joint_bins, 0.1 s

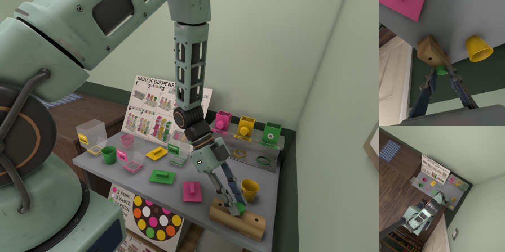R joints 16 48 8 123 -78 51 -12, 353 -249 78, -19 -67 -72, 97 -26 -1, 30. Torso joints 387. Base. Camera -32 -270 506, 80 37 -48, 45 -89 5

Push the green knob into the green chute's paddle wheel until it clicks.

128 125 129 129 130 129 125 0 128 128 128 128
